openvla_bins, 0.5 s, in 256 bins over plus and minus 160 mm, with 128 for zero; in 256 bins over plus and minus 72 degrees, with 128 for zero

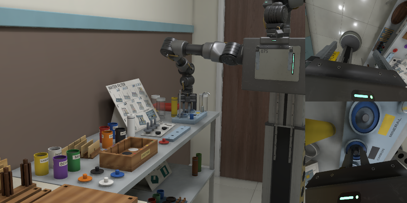R 220 69 2433, -1 97 26, 100 -1 6, 20. L 488 -139 1506, 0 99 17, -94 -5 34, 110. Base. Camera 528, 0 -99 -17

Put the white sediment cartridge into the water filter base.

128 123 127 128 128 128 39 128 128 128 128 128 128 255 128 128 128
